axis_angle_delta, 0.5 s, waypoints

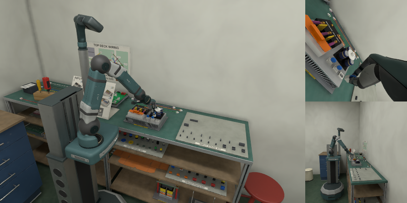R 290 447 146, 34 6 -94, 9 99 9, 0, tips 16 38 125, 17 54 126, 7 45 63. Base. Camera 661 -735 867, -28 85 -45, 94 33 4

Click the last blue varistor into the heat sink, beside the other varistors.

position: 1.5 3.5 -4.1; rotation: 0.85 -0.52 0.04 0.8; thumb: 0.2 0.9 -0.3; index: 0.1 -1.0 -0.3; middle: 0.0 0.0 0.0
base: 0.0 0.0 0.0
